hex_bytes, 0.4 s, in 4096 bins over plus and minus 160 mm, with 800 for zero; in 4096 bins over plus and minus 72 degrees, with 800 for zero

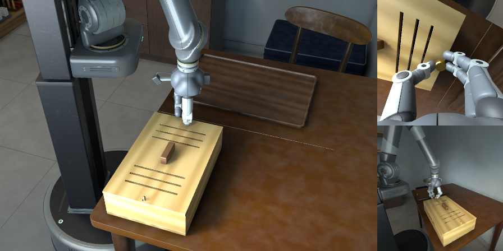R 3 817 1030, 0 100 2, 1 -2 100, 22, tips 0 -23 175, 30 15 175, 0 22 178, -30 112 167. Base. Camera 936, 0 64 77, 100 -1 0

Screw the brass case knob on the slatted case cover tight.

8057FF8007FE7EBD41F3D8007F280E80081181080080C8078007CA820800800800
